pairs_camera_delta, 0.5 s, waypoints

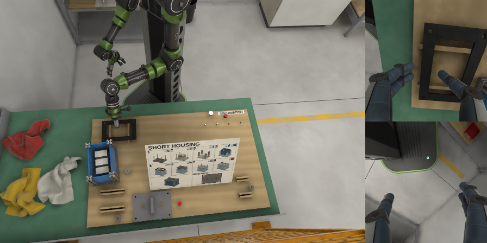R -467 -381 1666, -7 41 91, -63 69 -36, 126, tips 0 -75 146, 12 74 147, -12 74 147. L -351 -7 1281, -7 41 91, 11 91 -40, 47, tips 0 33 145, 12 -32 146, -12 -32 146. Base. Camera 2075, 7 -41 -91

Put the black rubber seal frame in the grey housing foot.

R: position x=+0 y=+0 z=+0 rotation rx=+0.1 ry=+0.0 rz=+0.0 thumb thumb_x=+0 thumb_y=+0 thumb_z=+0 index index_x=+0 index_y=+0 index_z=+0 middle middle_x=+0 middle_y=+0 middle_z=+0 | L: position x=-1 y=+6 z=+15 rotation rx=-0.1 ry=-0.1 rz=+0.1 grip=+1 thumb thumb_x=+0 thumb_y=+0 thumb_z=+0 index index_x=+0 index_y=+0 index_z=+0 middle middle_x=+0 middle_y=+0 middle_z=+0 | base forward=+0 left=+0 turn_left=+0.0
